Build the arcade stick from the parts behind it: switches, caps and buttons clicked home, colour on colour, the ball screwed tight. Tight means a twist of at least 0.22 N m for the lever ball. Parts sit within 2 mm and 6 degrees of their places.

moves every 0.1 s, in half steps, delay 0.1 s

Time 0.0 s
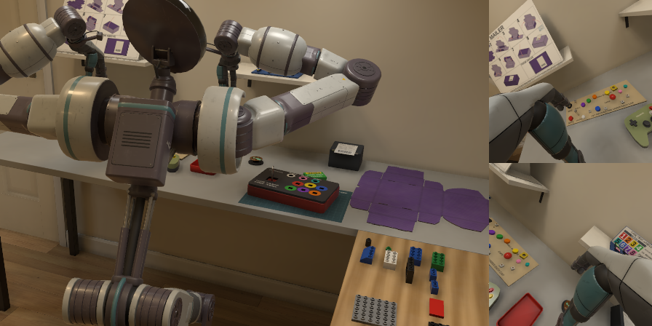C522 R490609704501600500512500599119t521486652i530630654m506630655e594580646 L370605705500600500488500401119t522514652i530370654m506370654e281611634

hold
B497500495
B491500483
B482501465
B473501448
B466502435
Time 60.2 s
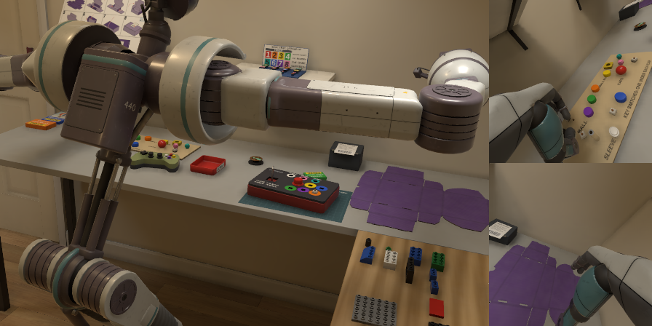C522 R659609616500600500561500579119t521486652i530630654m506630655e603563488 L364663770501600500424500435009t524462634i526421635m508446593e305588651

L495544504
L500524500
L500510500
hold
hold
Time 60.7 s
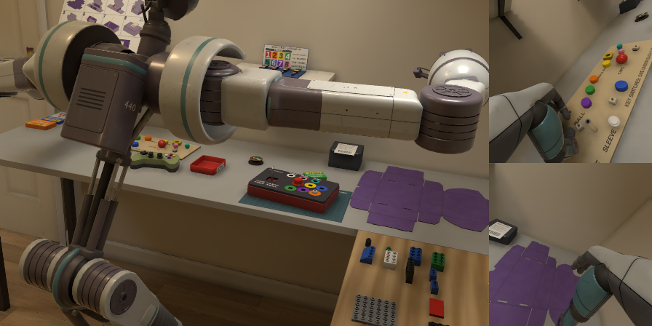C522 R659609616500600500561500579119t521486652i530630654m506630655e603563488 L362671771500600500424500435009t525462634i526421635m508446593e308593652

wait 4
Le499490503
Le497480505
L501498502e498474507
Le500476506
L502498499
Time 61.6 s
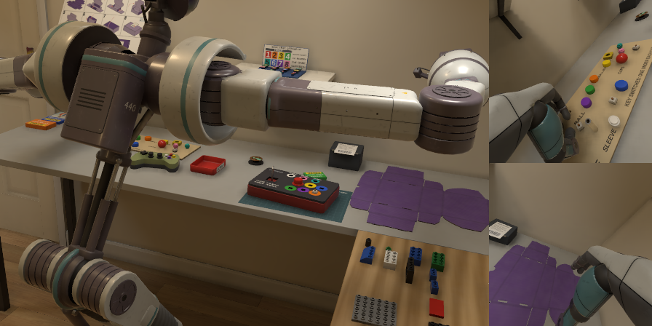C522 R659609616500600500561500579119t521486652i530630654m506630655e603563488 L362672771500600500424500435009t525462634i526421635m508446593e307590653

Le499480504
Le500480506
Le500478508
Le500480506
L501500502
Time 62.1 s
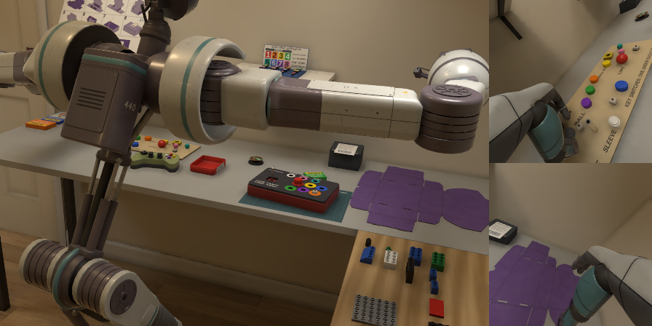C522 R659609616500600500561500579119t521486652i530630654m506630655e603563488 L362671771500600500424500435009t525462634i526421635m508446593e307585655

L501498502e502482506
Le501480504
Le502478506
hold
Le502482506
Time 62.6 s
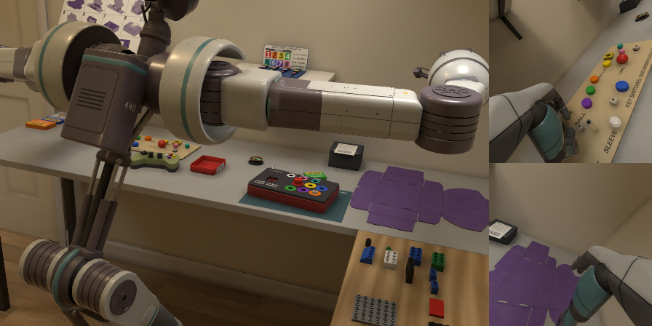C522 R659609616500600500561500579119t521486652i530630654m506630655e603563488 L362672771500600500424500435009t525462634i526421635m508446593e308581656

L500500500
hold
hold
hold
hold
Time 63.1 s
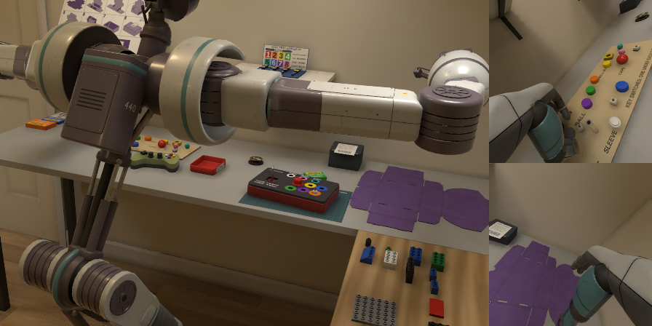C522 R659609616500600500561500579119t521486652i530630654m506630655e603564488 L363671771500600500424500435009t525462634i526421635m508446593e308578657

L503506495
L505512488
L507522483500498500500
L508526485
L507528487
L504524492
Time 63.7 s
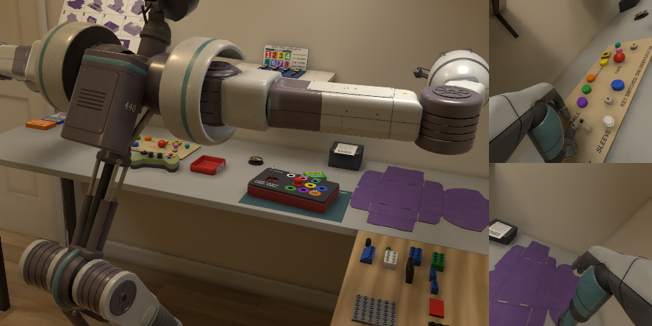C522 R659609616500600500561500579119t521486652i530630654m506630655e603564488 L364675768500600500424500435009t525462634i526421635m508446593e307579656

L501518497
L501510502
L500504500
hold
L500500500
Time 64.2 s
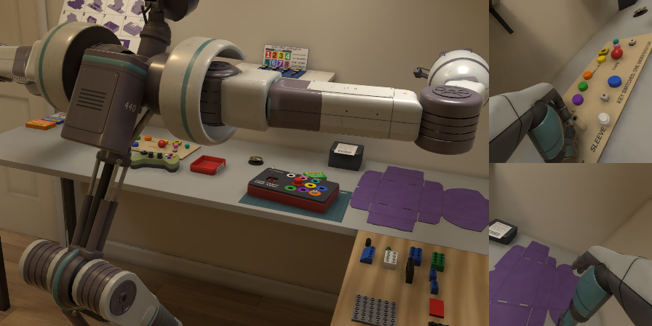C522 R659609616500600500561500579119t521486652i530630654m506630655e603564488 L364679767500600500424500435009t525462634i526421635m508446593e308580656

hold
hold
Lt500495500i501504500
Lt500493500i501505500
Li501505500
Li500505500
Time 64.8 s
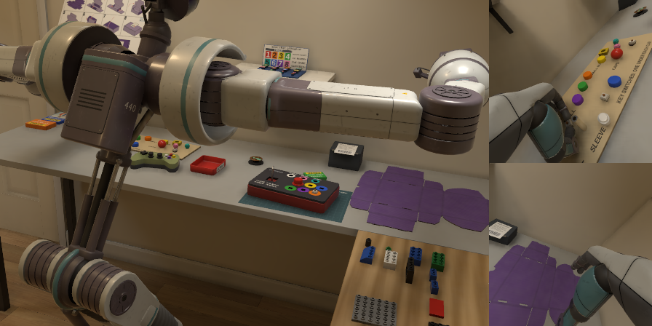C522 R659609616500600500561500579119t521486652i530630654m506630655e603564488 L364679767500600500424500435004t525459634i527424635m508446593e308580656

Lt500500498i500503498m500500499
Lt501496496i501506496m500501496
Lt501492495i502508495
Li501507497m500500496
L500496500t501491497i501508497m501500496
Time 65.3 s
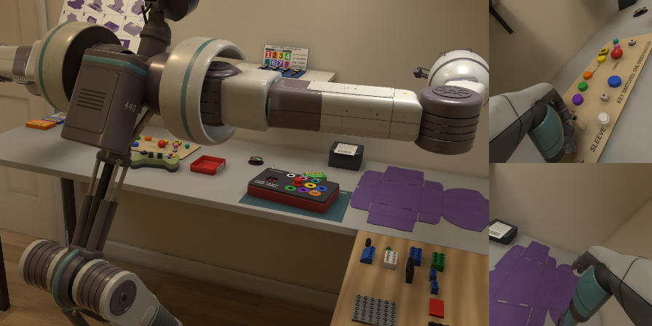C522 R659609616500600500561500579119t521486652i530630654m506630655e603564488 L364679767500600500424500435000t524457632i527427634m508446590e308580656

L500488500m501500496
L499472498m500500496
L501454497500502500500m500500496
L508432493500506500500
L519414488500512500500m500500496
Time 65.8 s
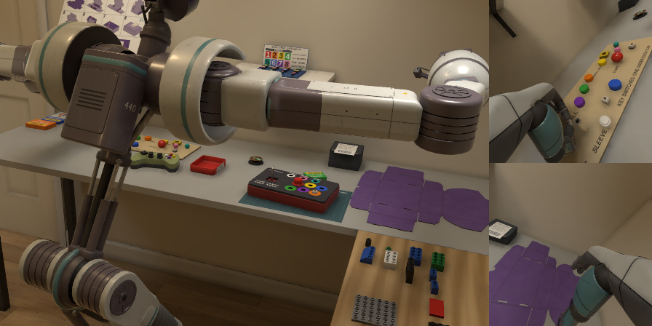C522 R659609616500600500561500579119t521486652i530630654m506630655e603564488 L364674767500600500424500435000t524457633i527427635m509446584e306578655

L534410475500514500500
L557418461500516500500e484470484
L573442446498516501500m500498498
L588466439498516501500
L594490433498516501500
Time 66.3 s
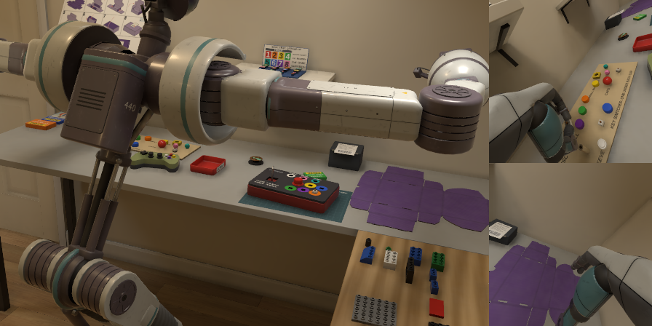C522 R659609616500600500561500579119t521486652i530630654m506630655e603563488 L375654760500600501417500444000t524457633i527427635m509445579e302572651

L596498432499518498500
L594500433499518498500
L594500433499516498500
L596500432498516501500
L598500432498516501500
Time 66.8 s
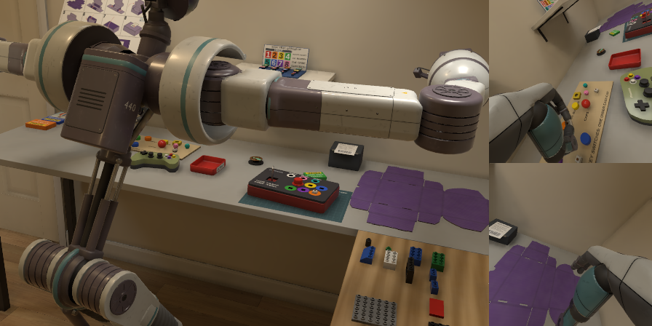C522 R659609616500600500561500579119t521486652i530630654m506630655e603563488 L398653743500600501410500456001t524457633i527427635m509444578e303572651

L598502432500518500500e520504523
L594502433499518498500
L594500433499516498500
L596500432497516499500
L596500432500516500500
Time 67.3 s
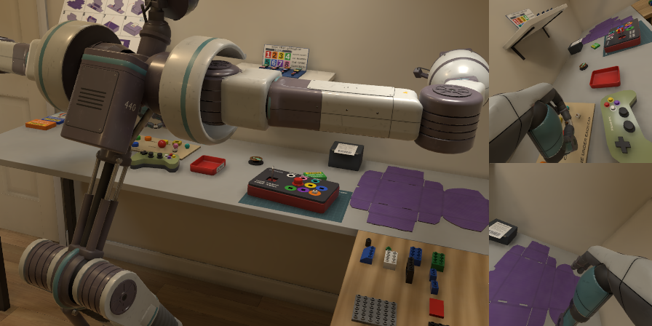C522 R659609616500600500561500579119t521486652i530630654m506630655e603563488 L422653725500600500405500470001t524457633i527427635m509444578e307574656

L596500432500518500500e539512538
L596500432500518500500
L596498432500516500500
L596500432500516500500
L594502433499516498500e558514545
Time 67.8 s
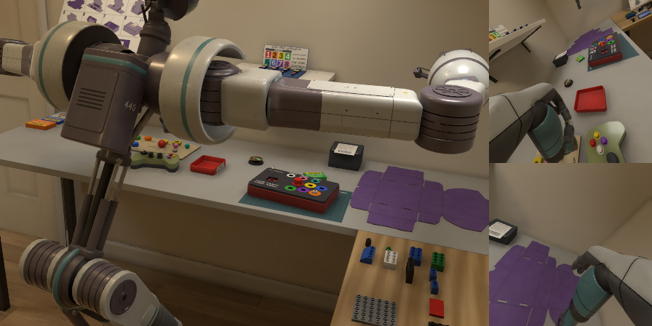C522 R659609616500600500561500579119t521486652i530630654m506630655e603563488 L446653708500600501401500484001t524457633i527427635m509444578e317578666

L596500432499518498500e562516545
L596500432499516498500e569518546
L596500430498516501500e575524546
L594500433500516500500e579520544
L596498432500518500500e583520543
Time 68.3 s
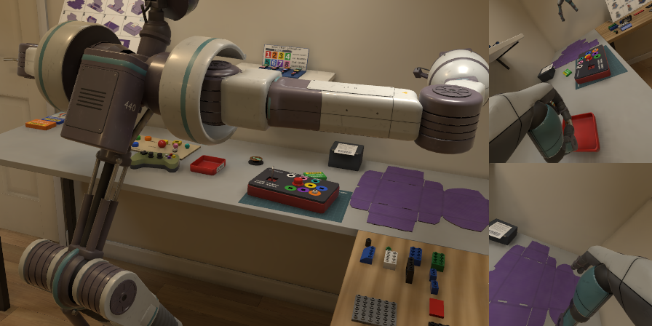C522 R659609616500600500561500579119t521486652i530630654m506630655e603563488 L470653691500600500400500498001t524457633i527427635m509444578e333583677

L596500432499516498500e590520541
L596500432499516498500e594522538
L596500432500516500500e597520537
L596498432500516500500e603518533
L596500430500516500500e605516528
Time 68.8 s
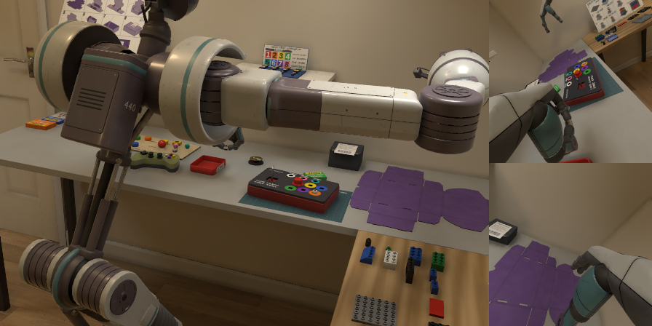C522 R659609616500600500561500579119t521486652i530630654m506630655e603563488 L494653674500600500401500512001t524457633i527427635m509444578e356588687

L596500432499516498500e606516523
L596500432500518500500e611514520
L594502433502518499500e611516513
L596498432502516499500e614512508
L596502430499516498500e612514503
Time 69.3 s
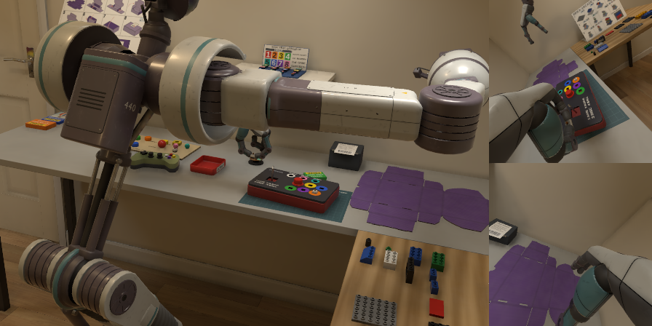C522 R659609616500600500561500579119t521486652i530630654m506630655e603563488 L517653657500600500404500527001t524457633i527427635m509444578e384591692

L596504432499516498500e615512498
L591514436499516498500e610516491
L585532438500516500500e602524485
L569548451500514500500
L546558467501510497500
